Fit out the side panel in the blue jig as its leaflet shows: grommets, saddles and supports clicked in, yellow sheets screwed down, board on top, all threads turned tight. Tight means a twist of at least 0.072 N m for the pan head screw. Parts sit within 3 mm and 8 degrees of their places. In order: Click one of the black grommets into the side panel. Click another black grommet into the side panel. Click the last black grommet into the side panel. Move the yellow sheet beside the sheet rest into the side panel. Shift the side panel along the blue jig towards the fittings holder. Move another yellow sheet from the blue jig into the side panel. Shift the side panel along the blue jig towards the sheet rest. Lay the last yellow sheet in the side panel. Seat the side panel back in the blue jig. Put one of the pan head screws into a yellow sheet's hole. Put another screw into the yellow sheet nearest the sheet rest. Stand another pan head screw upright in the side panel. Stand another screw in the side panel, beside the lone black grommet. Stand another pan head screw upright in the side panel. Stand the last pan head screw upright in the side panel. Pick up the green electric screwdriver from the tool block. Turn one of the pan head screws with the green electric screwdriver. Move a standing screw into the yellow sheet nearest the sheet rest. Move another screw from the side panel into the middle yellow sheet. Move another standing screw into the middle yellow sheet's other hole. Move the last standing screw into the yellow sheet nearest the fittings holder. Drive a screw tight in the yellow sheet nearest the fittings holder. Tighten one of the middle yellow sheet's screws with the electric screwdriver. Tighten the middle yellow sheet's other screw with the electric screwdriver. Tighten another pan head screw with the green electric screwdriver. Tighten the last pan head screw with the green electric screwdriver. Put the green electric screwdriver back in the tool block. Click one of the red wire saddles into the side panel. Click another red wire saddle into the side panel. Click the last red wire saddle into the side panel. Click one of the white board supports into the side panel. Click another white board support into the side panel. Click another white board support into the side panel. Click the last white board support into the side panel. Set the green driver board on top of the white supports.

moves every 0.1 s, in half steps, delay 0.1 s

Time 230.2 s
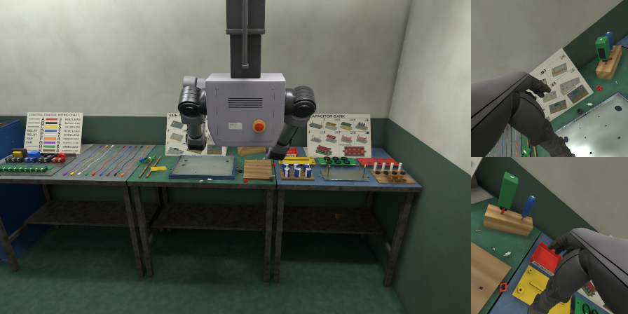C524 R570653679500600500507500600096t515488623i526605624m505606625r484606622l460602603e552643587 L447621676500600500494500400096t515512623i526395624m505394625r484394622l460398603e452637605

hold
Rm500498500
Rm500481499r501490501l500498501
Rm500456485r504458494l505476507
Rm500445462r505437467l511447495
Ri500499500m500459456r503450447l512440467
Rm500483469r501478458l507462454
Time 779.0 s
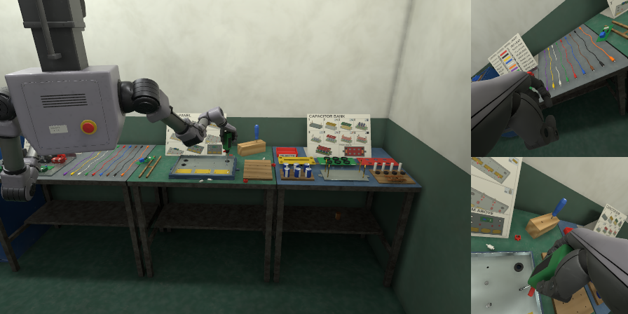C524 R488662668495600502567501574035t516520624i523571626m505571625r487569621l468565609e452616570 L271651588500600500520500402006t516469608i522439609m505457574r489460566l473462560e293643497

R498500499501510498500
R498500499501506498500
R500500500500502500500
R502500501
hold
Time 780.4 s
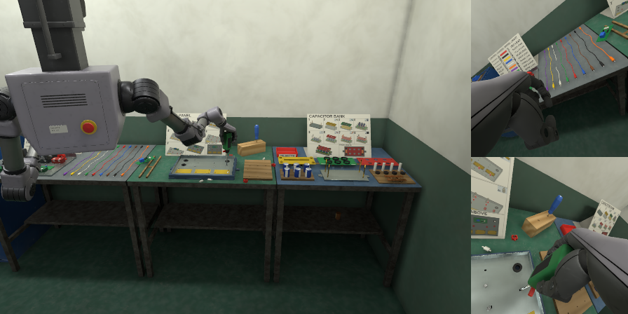C524 R488662668496600503572501570035t516520624i523571626m505571625r487569621l468565609e450616571 L271651588500600500520500402006t516469608i522439609m505457574r489460566l473462560e293643497

R500506500
R500504500
hold
hold
hold
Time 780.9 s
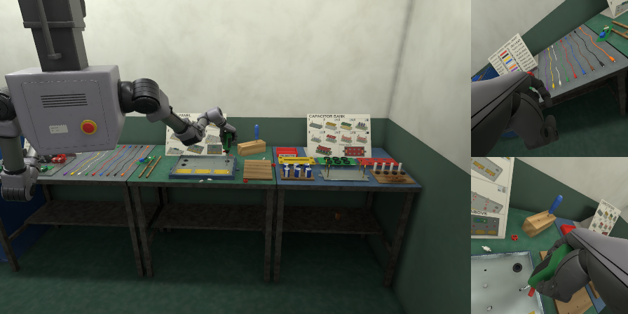C524 R488662668496600503572501570035t516520624i523571626m505571625r487569621l468565609e450616571 L271651588500600500520500402006t516469608i522439609m505457574r489460566l473462560e293643497

hold
hold
hold
hold
R499502498
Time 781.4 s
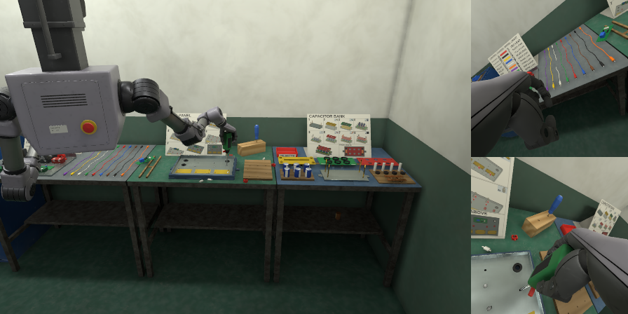C524 R488662668496600503572501570035t516520624i523571626m505571625r487569621l468565609e450616571 L271651588500600500520500402006t516469608i522439609m505457574r489460566l473462560e293643497

R499500498
hold
R500498500
hold
hold
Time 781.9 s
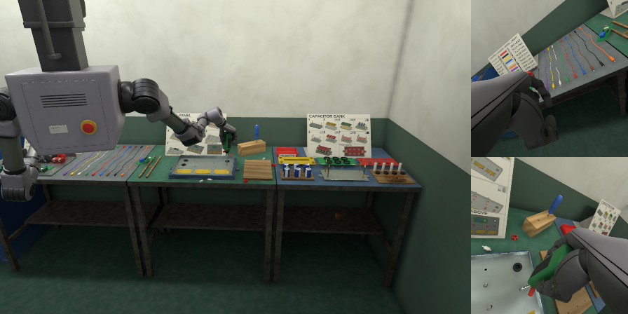C524 R488662668496600502572501570035t516520624i523571626m505571625r487569621l468565609e450616570 L271651588500600500520500402006t516469608i522439609m505457574r489460566l473462560e293643497

hold
hold
hold
hold
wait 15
R500496500
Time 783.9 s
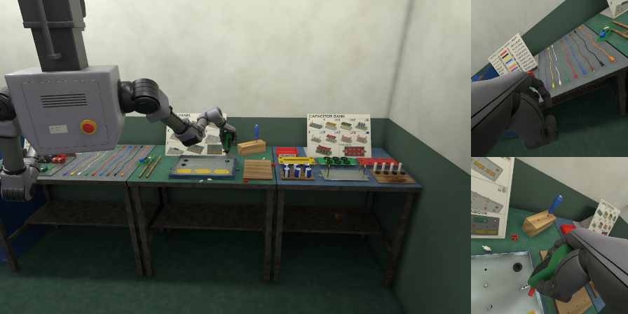C524 R488662668496600503572501570035t516520624i523571626m505571625r487569621l468565609e450616570 L270651588500600500520500402006t516469608i522439609m505457574r489460566l473462560e293643497

hold
hold
hold
hold
hold
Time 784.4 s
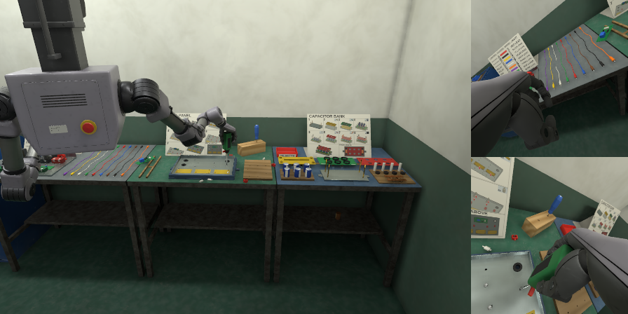C524 R488662668496600503572501570035t516520624i523571626m505571625r487569621l468565609e450616570 L270651588500600500520500402006t516469608i522439609m505457574r489460566l473462560e293643497

hold
hold
hold
hold
hold
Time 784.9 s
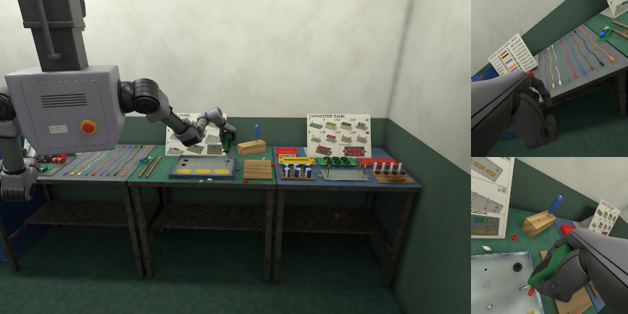C524 R488661668496600503572501570035t516520624i523571626m505571625r487569621l468565609e450616570 L270651588500600500520500402006t516469608i522439609m505457574r489460566l473462560e293643497

hold
hold
hold
R501496502
R501494502
R500494500
